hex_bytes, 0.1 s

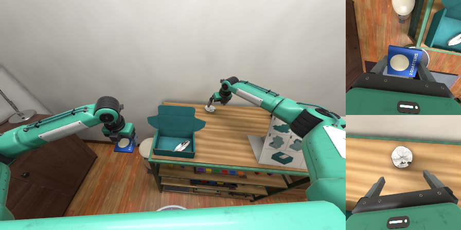R 317 541 646, -5 96 28, 99 0 17, 110. L -218 470 287, 0 100 1, 100 0 -9, 84. Base. Camera 662, 0 71 71, 100 0 0

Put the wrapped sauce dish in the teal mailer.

88B80B8DD8008008000008007FB80180080080042F800800800
